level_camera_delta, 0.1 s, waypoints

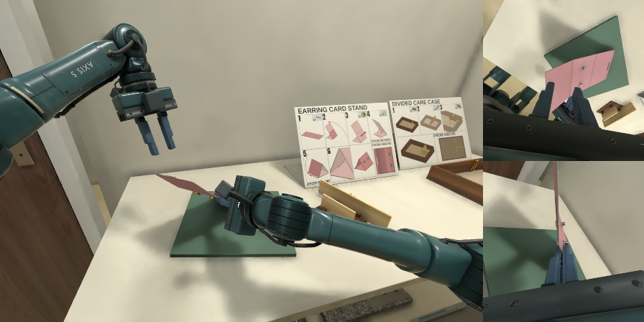R -49 298 407, -59 35 73, 22 -79 56, 1. L -178 174 429, 23 96 -14, 66 -5 75, 30. Base. Camera 421, 0 44 90, 100 0 0

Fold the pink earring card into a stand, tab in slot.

R488510469493489515499 L500501500501500500500 B500500500
